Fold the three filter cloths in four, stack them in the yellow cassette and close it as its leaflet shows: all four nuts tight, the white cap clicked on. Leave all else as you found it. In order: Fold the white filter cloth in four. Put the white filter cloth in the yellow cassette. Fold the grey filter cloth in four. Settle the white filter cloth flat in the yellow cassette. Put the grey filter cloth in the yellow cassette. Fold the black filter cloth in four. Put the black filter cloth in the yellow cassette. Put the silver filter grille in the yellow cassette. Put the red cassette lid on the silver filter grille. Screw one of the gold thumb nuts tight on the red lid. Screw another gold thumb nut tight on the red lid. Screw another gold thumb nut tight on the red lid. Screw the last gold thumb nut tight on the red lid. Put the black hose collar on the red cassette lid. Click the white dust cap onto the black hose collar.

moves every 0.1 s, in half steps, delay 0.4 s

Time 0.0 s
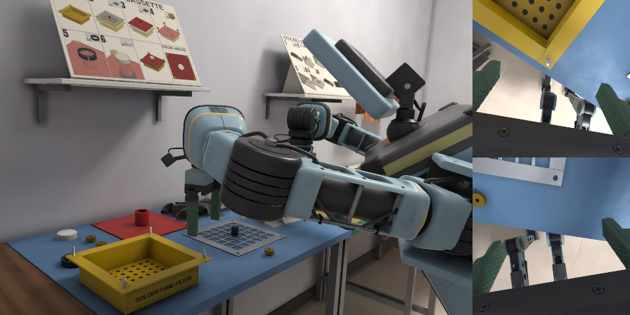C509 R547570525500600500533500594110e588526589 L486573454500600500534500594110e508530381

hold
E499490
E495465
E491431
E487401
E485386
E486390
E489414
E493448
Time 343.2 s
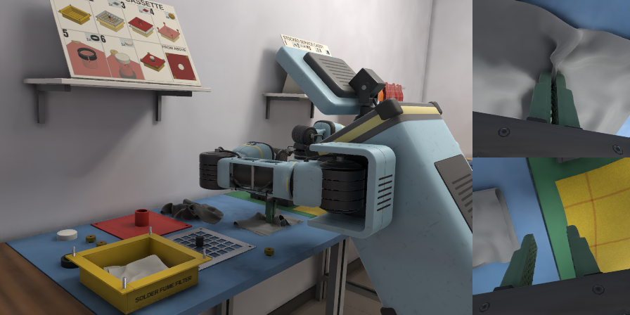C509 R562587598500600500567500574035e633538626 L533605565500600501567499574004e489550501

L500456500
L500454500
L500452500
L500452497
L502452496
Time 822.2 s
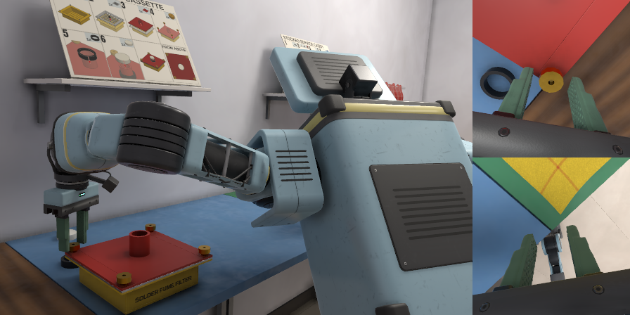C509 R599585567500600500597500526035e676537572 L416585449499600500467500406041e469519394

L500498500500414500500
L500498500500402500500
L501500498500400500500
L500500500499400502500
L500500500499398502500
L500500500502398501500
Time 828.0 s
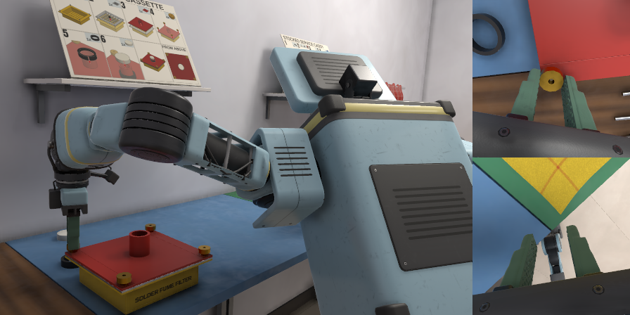C509 R599585567500600500597500526035e676537572 L416585449499600500532500405026e470516395

L500500500500532500500
hold
hold
L500500500500500500515
hold
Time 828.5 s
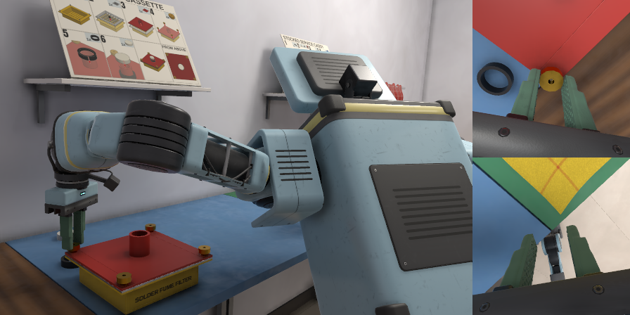C509 R599585567500600500597500526035e676537572 L416585449499600500468500405026e470519394

hold
hold
hold
hold
L500500500500478500500
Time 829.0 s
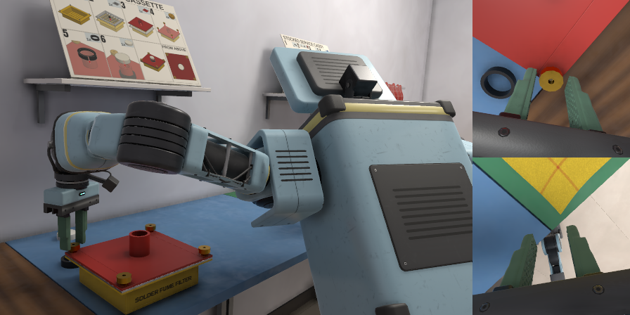C509 R599585567500600500597500526035e676537572 L416585449499600500466500406041e470519394

L500500500500438500500
L500500500500410500500
L500500500500400500500
L501498498500400500500
L500498500499400502500
L500500500499400502500
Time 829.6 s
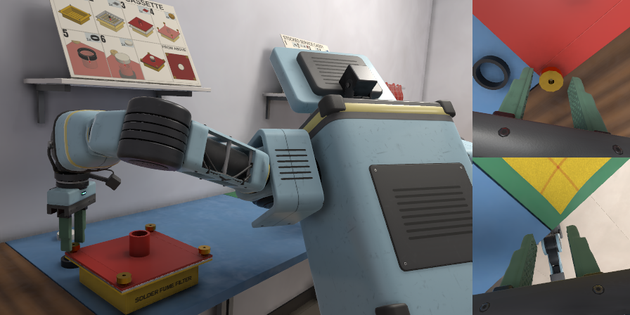C509 R599585567500600500597500526035e676537572 L416585449499600500504500400041e470517395

L502500501502400501500
L501500498502398501500
L500500500500398500500
L500500500500400500500
L500498500500400500500
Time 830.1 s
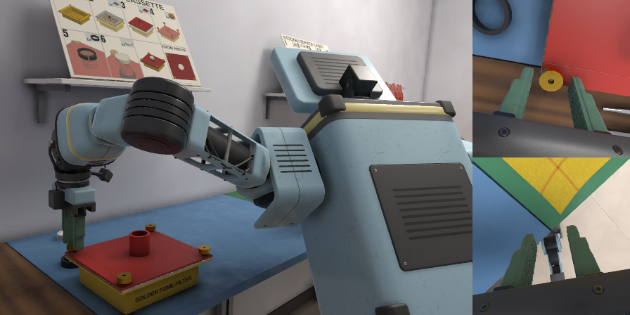C509 R599585567500600500597500526035e676537572 L416585449499600499583500444041e470510398

L500498500500400500500
L500500500500398500500
L499500502501400503500
L499500502501400503500
L500500500500400500500
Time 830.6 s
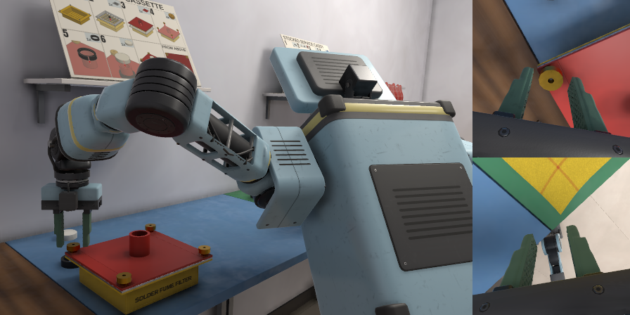C509 R600585567500600500597500526035e676537572 L416585449501600498594500534041e471503403

L499500497500428500500
L500500500500470500500
hold
L500500500500500500500
hold
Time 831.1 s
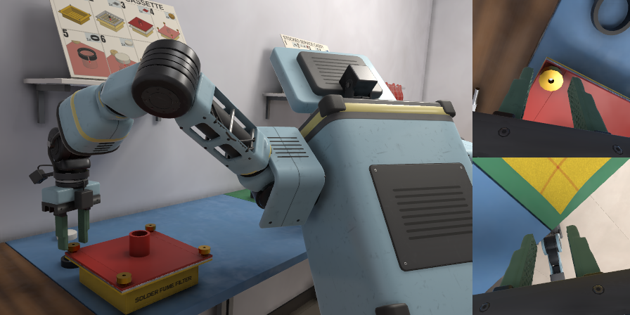C509 R599585567500600500597500526035e676537572 L416585449501600499536501593041e472496409

hold
L500500500500500500496
hold
L500500500500500500496
L500500500500500500496
L500500500500500500496
L500500500500500500496
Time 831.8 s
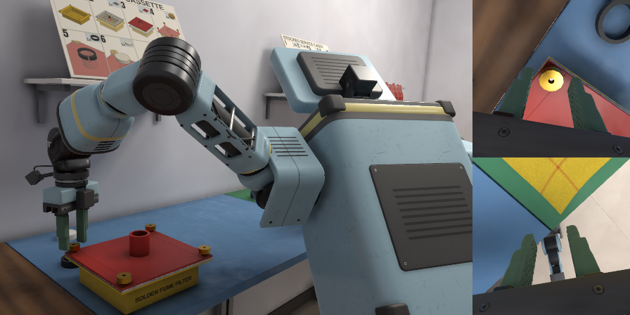C509 R599585567500600500597500526035e676537572 L416585449502600499534501594037e472495409

L500500500500500500496
L500500500500500500496
L500500500500500500496
hold
L500500500500500500496
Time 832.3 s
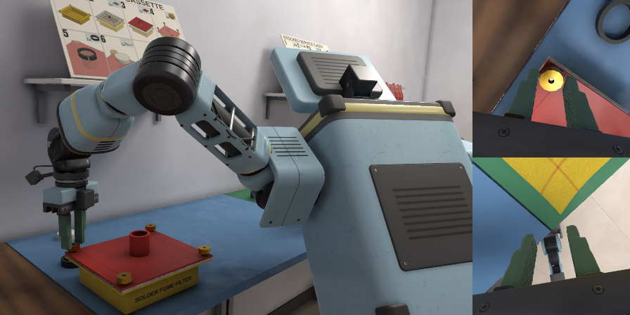C509 R599585567500600500597500526035e676537572 L416585449502600499534501594027e472495409

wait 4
L500500500500510500500
L500500500500540500500
L500500500501568498500
L500500500501578498500
L500500500500580500500
L500500500500580500500
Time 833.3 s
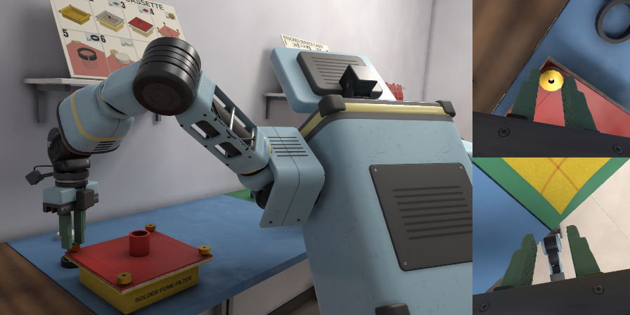C509 R599585567500600500597500526035e676537572 L416585449501600499539501592026e472497408

L500500500500580500500
L500500500500580500500
L500500500500582500500
L500500500500582500500
L500500500500580500500
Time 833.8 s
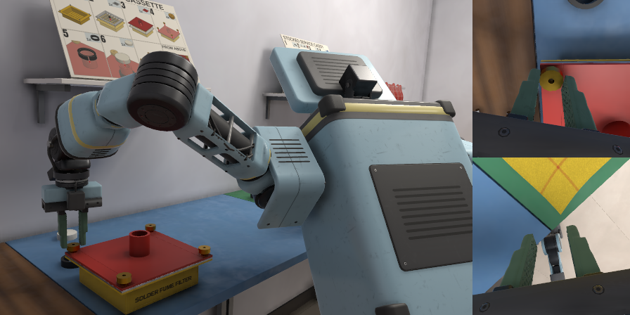C509 R599585567500600500597500526035e676537572 L416585449501600498591500543026e471504402

L500500500498580499500
L500500500498582499500
L500500500501580498500
L500502500501580498500
L500502500500580500500
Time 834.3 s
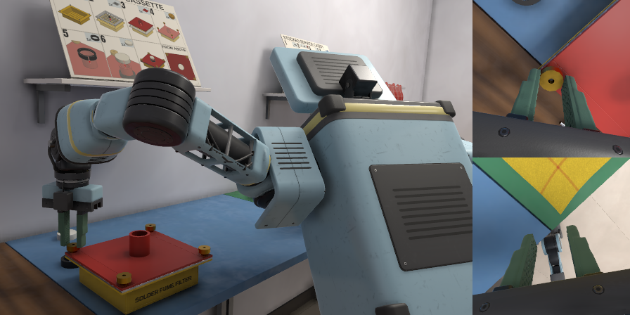C509 R599585567500600500597500526035e676537572 L416585449499600498595500470026e470510398

L500502500500580500500
L502500501500580500500
L502500501500582500500
L502500501500580500500
L502500501498580499500
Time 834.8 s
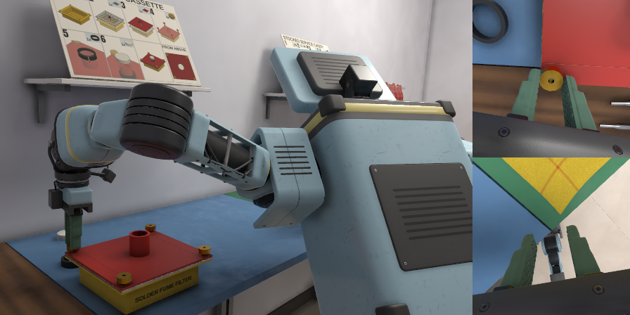C509 R600585567500600500597500526035e676537572 L416585449499600499549500413026e470515395

L500500500499570497500
L500500500501542498500
hold
hold
L500500500500500500515
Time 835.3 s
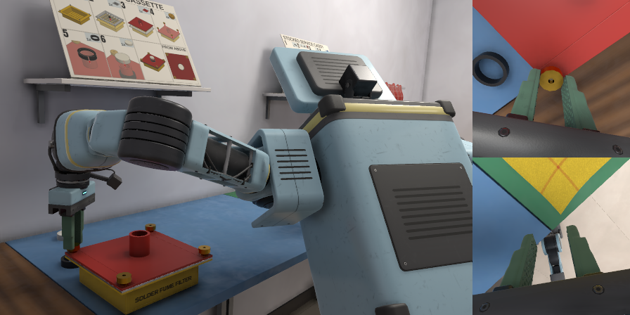C509 R599585567500600500597500526035e676537572 L416585449498600500477499403026e470519394

hold
hold
hold
hold
L500500500500488500500
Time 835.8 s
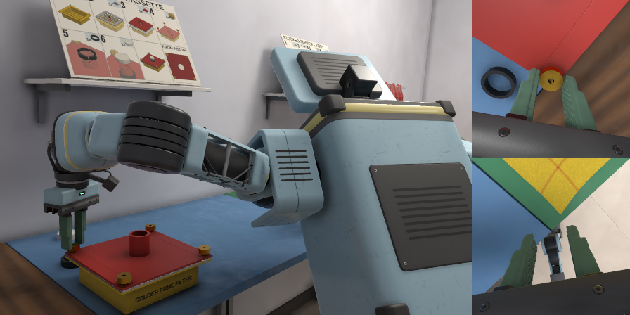C509 R599585567500600500597500526035e676537572 L416585449499600500466500406041e470519394

L500500500500450500500
L500500500500416500500
L500500500500402500500
L500498500500400500500
L500498500499398502500
L501500498499398502500
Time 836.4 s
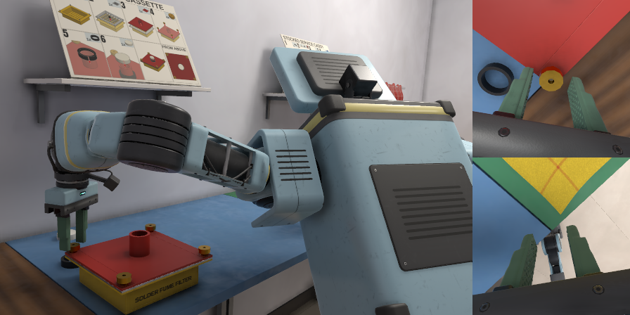C509 R599585567500600500597500526035e676537572 L416585449499600500490500401041e470517395

L501500498502400501500
L500500500502400501500
L500500500500398500500
L500500500500398500500
L499498502500400500500
